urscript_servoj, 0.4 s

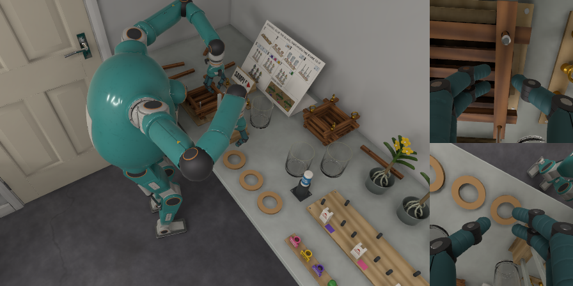R joints 95 102 -68 134 112 -89 -80, 305 -313 206, -1 -1 -100, -70 71 0, 25, tips 0 -22 146, 12 21 147, -12 20 146. L joints 93 59 -81 121 -88 80 96, 373 132 79, -2 0 -100, 96 27 -2, 25, tips 0 21 145, 12 -21 146, -12 -21 146. Torso joints 475. Base. Camera -2 -1051 1178, 19 60 -78, 96 -29 1
servoj([1.6589, 1.7818, -1.1888, 2.3377, 1.9494, -1.5616, -1.4008]) # right
rq_move(203) # right
set_thumb([0.000, -0.022, 0.146]) # right
set_index([0.012, 0.021, 0.147]) # right
set_middle([-0.012, 0.020, 0.146]) # right
servoj([1.6260, 1.0360, -1.4085, 2.1102, -1.5358, 1.3995, 1.6835]) # left
rq_move(205) # left
set_thumb([0.000, 0.021, 0.145]) # left
set_index([0.012, -0.021, 0.146]) # left
set_middle([-0.012, -0.021, 0.146]) # left
set_torso([0.475])
set_base([0.000, 0.000, 0.0000])

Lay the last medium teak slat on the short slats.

rq_move(204) # right
set_thumb([0.000, -0.021, 0.146]) # right
set_middle([-0.012, 0.021, 0.146]) # right
servoj([1.6741, 1.0628, -1.3678, 2.1286, -1.4804, 1.4377, 1.6868]) # left
rq_move(203) # left
set_thumb([0.000, 0.022, 0.145]) # left
set_base([0.000, 0.000, 0.0001])
